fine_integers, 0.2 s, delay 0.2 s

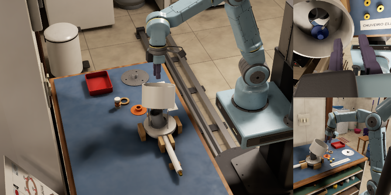R 520 114 1087, 9 25 -96, 0 -97 -25, 26. Camera 911 1550 2172, -18 -76 -62, -97 26 -3
52024,11369,108707,-28872,177,-1280,2600

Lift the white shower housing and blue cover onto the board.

52531,10240,107500,-26767,87,-2238,2600
